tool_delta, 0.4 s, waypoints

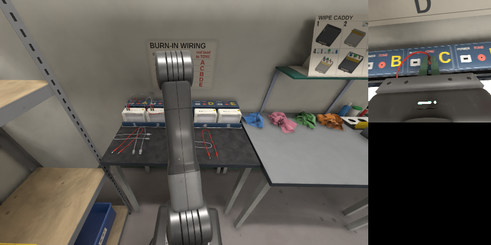R -15 468 864, 2 72 69, 100 -1 -2, 6. Base. Head 3 38. Camera 623, 0 62 79, 100 0 0

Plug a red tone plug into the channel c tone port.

R494501507500499500494 B500500500
